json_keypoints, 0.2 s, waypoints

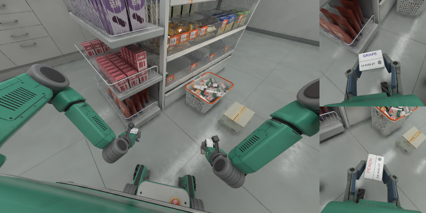R 376 -210 232, 71 0 -71, 0 -100 0, 36. L 377 214 230, 71 0 -71, 0 -100 0, 47. Base. Head 10 50. Camera 118 18 822, 63 11 -77, 17 -98 0
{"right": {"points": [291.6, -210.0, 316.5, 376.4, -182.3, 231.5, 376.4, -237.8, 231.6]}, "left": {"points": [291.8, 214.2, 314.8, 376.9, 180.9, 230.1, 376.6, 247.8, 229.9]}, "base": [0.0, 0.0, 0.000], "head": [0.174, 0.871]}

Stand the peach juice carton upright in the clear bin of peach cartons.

{"right": {"points": [291.6, -210.9, 316.5, 376.4, -184.9, 231.6, 376.4, -236.9, 231.6]}, "left": {"points": [291.7, 213.1, 315.6, 376.8, 180.9, 230.9, 376.5, 245.9, 230.8]}, "base": [13.8, -29.1, 0.054], "head": [0.172, 0.872]}
